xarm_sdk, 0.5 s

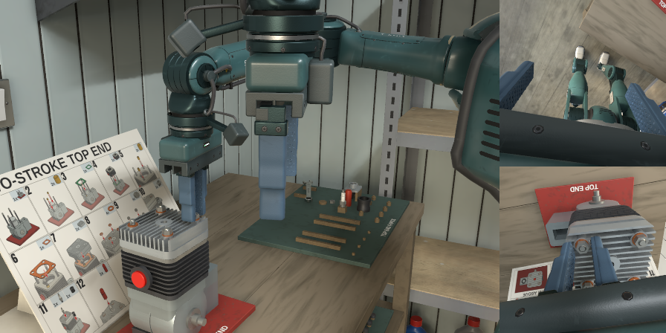R 518 -82 218, 1 0 -100, 24 97 1, 21. L 357 179 359, 0 0 -100, 0 -100 0, 110. Base. Camera 307 642 516, 16 -94 -29, -99 -17 0
right.set_servo_cartesian([517.8, -81.5, 217.9, 179.7, 0.4, 166.1])
right.set_gripper_position(163)
left.set_servo_cartesian([356.7, 178.6, 359.0, 180.0, 0.0, 0.1])
left.set_gripper_position(850)
base.move(0.0, 0.0, 0.0)

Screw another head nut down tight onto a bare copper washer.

right.set_servo_cartesian([517.8, -81.6, 217.9, 179.6, 0.5, 190.5])
right.set_gripper_position(1)
left.set_servo_cartesian([356.8, 178.5, 358.9, 180.0, 0.0, 0.1])
base.move(-0.1, -0.1, 0.0)
